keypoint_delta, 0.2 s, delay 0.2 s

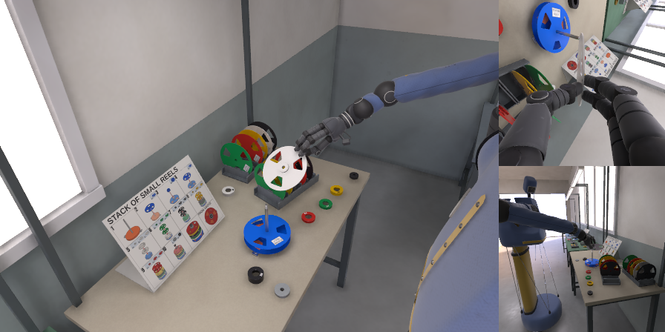R 162 735 1110, -83 49 -25, -38 -84 -38, 0, tips 0 -9 176, 15 10 178, -15 10 178. Base. Camera 1040, -3 58 81, 100 4 0

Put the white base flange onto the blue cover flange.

R475586438470418477481412487t500528484i500477488m500478489 B500500500
